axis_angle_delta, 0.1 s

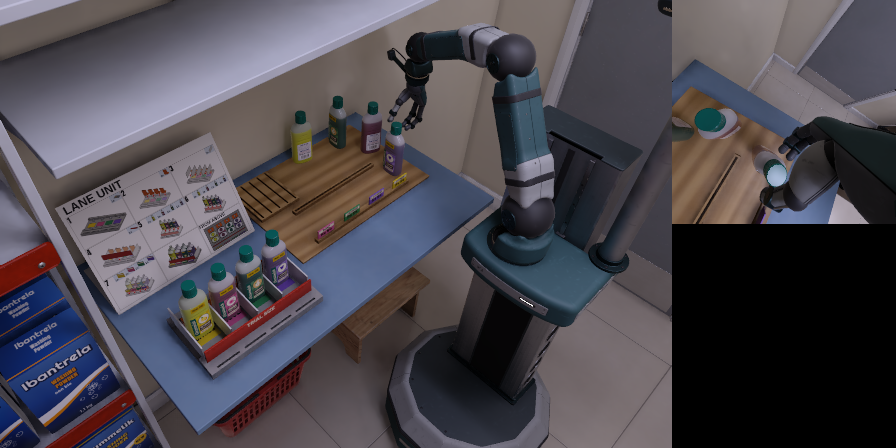R -66 -500 1051, 59 -14 -80, -78 18 -60, 52, tips 15 13 124, 21 80 125, 4 80 125. Base. Camera 987 348 2022, -47 -50 -72, -73 68 1

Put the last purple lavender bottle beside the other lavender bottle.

position: -0.7 1.4 1.7; rotation: -0.14 0.02 -0.99 12.6; gripper: 5.3; thumb: 0.0 0.0 0.0; index: 0.0 0.0 0.0; middle: 0.0 0.1 0.0
base: 0.0 0.0 0.0
